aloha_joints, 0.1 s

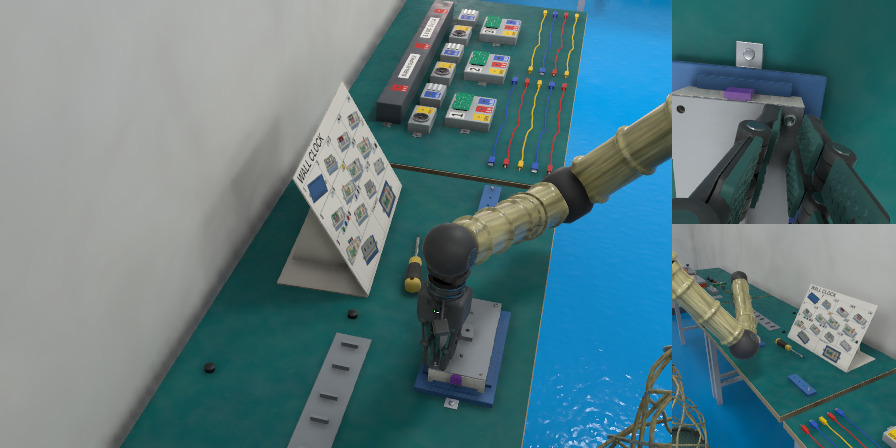R joints 34 16 120 109 -141 -111 172, 563 78 63, 0 -2 -100, 97 -23 0, 17. Torso joints 823. Base. Camera 480 1161 1105, 20 -79 -58, -97 -25 0
[0.599, 0.285, 2.096, 1.900, -2.454, -1.934, 2.997, 0.15, 0.823, 0.000, 0.000, 0.000]

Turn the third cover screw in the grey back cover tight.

[0.608, 0.288, 2.097, 1.911, -2.442, -1.945, 2.996, 0.15, 0.823, 0.000, 0.000, 0.000]
